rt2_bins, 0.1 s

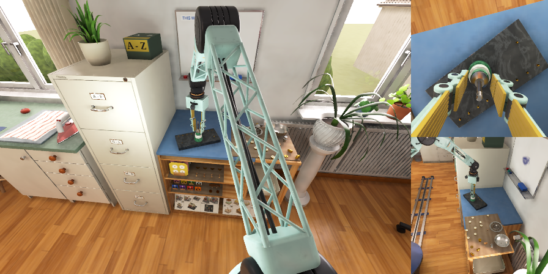R 905 -318 126, 0 0 -100, 87 50 0, 47. Base. Camera 53 164 817, 66 -42 -62, -54 -84 0

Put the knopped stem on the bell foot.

0 128 128 140 128 128 128 187 128 128 128
